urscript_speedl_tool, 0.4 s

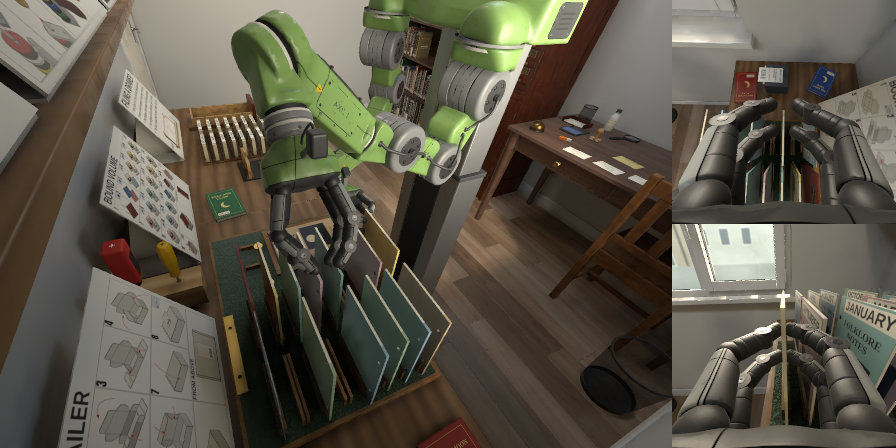R 97 498 570, 40 0 -92, -92 0 -40, 0, tips 18 -7 145, 18 7 146, -18 7 146, -18 -7 146. L -4 282 252, 27 74 -61, -92 0 -40, 14, tips 18 15 146, 18 -15 147, -18 -15 147, -18 15 147. Base. Camera 695, 3 66 75, 100 -5 0

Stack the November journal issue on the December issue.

speedl(in_tool([0.069, 0.003, -0.188, 0.63, 0.00, 0.00]), a=5) # right
rq_move(255) # right
set_thumb([0.000, 0.000, 0.000]) # right
set_index([0.000, 0.000, 0.000]) # right
set_middle([0.000, 0.000, 0.000]) # right
set_ring([0.000, 0.000, 0.000]) # right
speedl(in_tool([0.000, -0.001, 0.000, 0.00, 0.00, 0.00]), a=5) # left
rq_move(226) # left
set_thumb([0.000, 0.000, 0.000]) # left
set_index([0.000, 0.000, 0.000]) # left
set_middle([0.000, 0.000, 0.000]) # left
set_ring([0.000, 0.000, 0.000]) # left
set_base([0.000, 0.000, 0.000])
